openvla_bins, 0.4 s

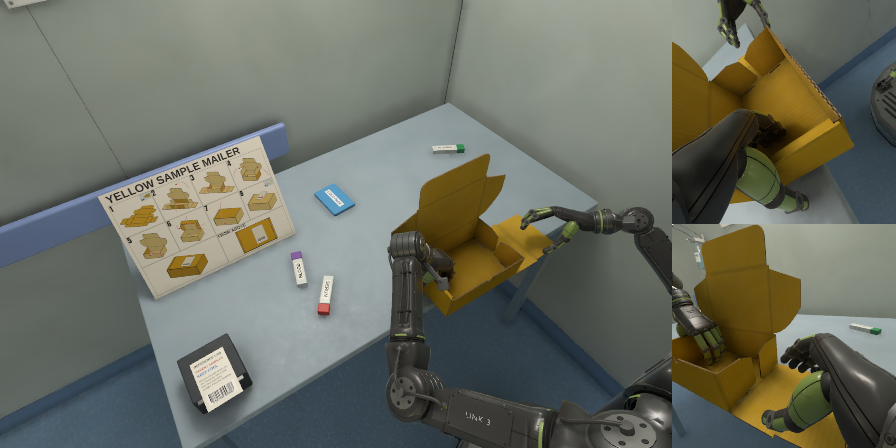R 529 36 1051, -69 64 33, -60 -77 23, 67, tips 15 6 124, 21 88 126, 4 88 125, -12 89 121, -27 90 109. L 250 156 1027, -1 69 73, -86 36 -36, 82, tips 15 3 124, 21 -94 126, 4 -94 125, -13 -91 122, -28 -92 108. Base. Camera 1687, -5 -66 -75

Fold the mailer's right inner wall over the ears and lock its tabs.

164 142 131 182 106 123 179 128 128 128 128 128 128 128 128 128 128 128 128 128 128 128 128 128 128 128 128 128 219 128 128 128 128 128 128 128 128 128 128 128 128 128 128 128 128 128 128
